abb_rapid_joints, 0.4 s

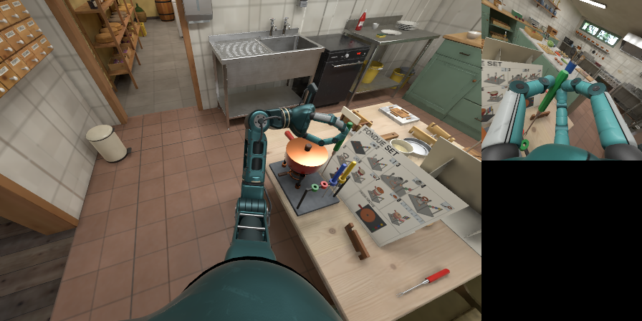R joints -4 42 96 -75 -78 131, 532 -213 1238, -31 -95 -2, -95 31 -1, 9, tips 0 -21 153, 7 4 148, -7 4 148. Torso joints 665. Base. Head 9 49. Camera 107 12 1558, 65 10 -75, 15 -99 0
MoveAbsJ [-3.6,42.3,95.9,-75.5,-78.3,131.3], vmax, fine, tool0;
g_MoveTo 8.5;
Set_thumb [0.0,-21.5,153.4];
Set_index [6.9,4.0,147.9];
Set_middle [-7.2,4.2,148.2];
Set_torso [665.3];
Set_base [0.0,0.0,0.0];
Set_head [8.6,48.7];

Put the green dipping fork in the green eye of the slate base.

MoveAbsJ [-4.4,38.4,98.3,-76.3,-78.4,132.9], vmax, fine, tool0;
g_MoveTo 0.0;
Set_thumb [0.0,-3.3,145.3];
Set_index [-1.2,-0.1,143.0];
Set_middle [0.8,-0.8,143.2];
